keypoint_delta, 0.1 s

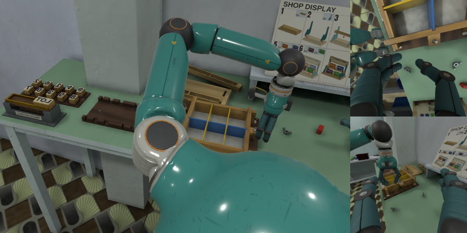R 504 443 595, -71 7 70, 70 1 72, 126, tips 0 -75 146, 12 74 147, -12 74 147. L 302 572 642, -4 100 -5, 51 6 86, 28, tips 0 23 145, 12 -22 147, -12 -22 147. Base. Camera 691, 3 63 78, 100 -5 0

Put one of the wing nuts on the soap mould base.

R500500500 L512501492497500506508500491t500500500i500500500m500500500 B500500500
